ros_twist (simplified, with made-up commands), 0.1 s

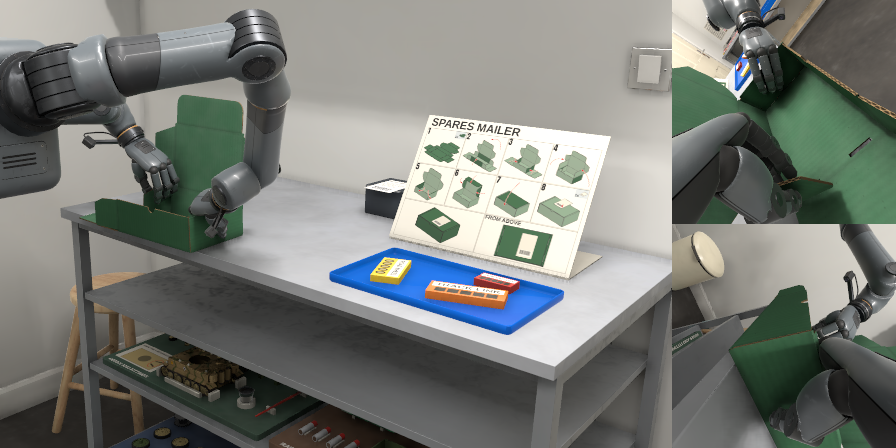R 510 -85 830, 59 24 -77, -12 97 21, 4, tips 15 35 123, 24 55 124, 6 57 124, -14 59 121. L 537 153 860, 23 0 -97, -6 100 -1, 8, tips 17 -29 123, 24 -56 124, 6 -52 125, -14 -61 120. Base. Camera -570 -1278 1307, 75 60 -28, 63 -78 2

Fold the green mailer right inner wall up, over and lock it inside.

right_twist: {linear: {x: 0.000, y: 0.000, z: 0.000}, angular: {x: 0.00, y: 0.00, z: 0.00}}
right_gripper: {position: 0.000}
right_thumb: {thumb_x: 0.000, thumb_y: 0.000, thumb_z: 0.000}
right_index: {index_x: 0.000, index_y: 0.000, index_z: 0.000}
right_middle: {middle_x: 0.000, middle_y: 0.000, middle_z: 0.000}
right_ring: {ring_x: 0.000, ring_y: 0.000, ring_z: 0.000}
left_twist: {linear: {x: 0.000, y: 0.000, z: 0.000}, angular: {x: 0.00, y: 0.00, z: 0.00}}
left_gripper: {position: 0.006}
left_thumb: {thumb_x: -0.001, thumb_y: -0.010, thumb_z: 0.000}
left_index: {index_x: 0.000, index_y: 0.000, index_z: 0.000}
left_middle: {middle_x: 0.000, middle_y: 0.011, middle_z: 0.000}
left_ring: {ring_x: 0.000, ring_y: 0.000, ring_z: 0.000}
cmd_vel: {linear: {x: 0.000, y: 0.000}, angular: {z: 0.00}}
